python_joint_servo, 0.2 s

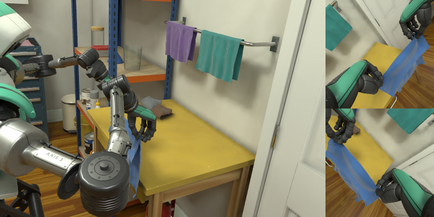R joints 79 56 -64 129 61 -84 54, 441 -117 1059, -1 0 -100, 97 25 -1, 0, tips 16 44 122, 21 57 125, 4 55 124, -13 52 122, -28 54 110. L joints 81 52 -64 127 64 -83 49, 442 91 1072, 0 0 -100, -93 37 0, 0, tips 15 -48 121, 21 -56 125, 4 -56 125, -12 -52 121, -28 -54 109. Torso joints 284. Base. Camera 71 -887 1515, 47 80 -38, 87 -48 7
right.servo_j([1.381, 0.976, -1.118, 2.254, 1.069, -1.470, 0.951])
right.gripper.move(0.000)
right.move_thumb(0.016, 0.044, 0.122)
right.move_index(0.021, 0.057, 0.125)
right.move_middle(0.004, 0.055, 0.124)
right.move_ring(-0.013, 0.052, 0.122)
right.move_little(-0.028, 0.054, 0.110)
left.servo_j([1.413, 0.910, -1.118, 2.216, 1.112, -1.442, 0.857])
left.gripper.move(0.000)
left.move_thumb(0.015, -0.048, 0.121)
left.move_index(0.021, -0.056, 0.125)
left.move_middle(0.004, -0.056, 0.125)
left.move_ring(-0.012, -0.052, 0.121)
left.move_little(-0.028, -0.054, 0.109)
torso.move(0.284)
base.move(0.000, 0.000, 0.000)

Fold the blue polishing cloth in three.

right.servo_j([1.382, 0.975, -1.119, 2.254, 1.069, -1.470, 0.952])
right.move_thumb(0.016, 0.054, 0.118)
right.move_index(0.021, 0.048, 0.122)
right.move_middle(0.004, 0.054, 0.123)
left.servo_j([1.414, 0.910, -1.119, 2.216, 1.112, -1.441, 0.858])
left.move_thumb(0.017, -0.054, 0.118)
left.move_index(0.020, -0.048, 0.122)
left.move_middle(0.004, -0.054, 0.124)
left.move_ring(-0.012, -0.053, 0.121)
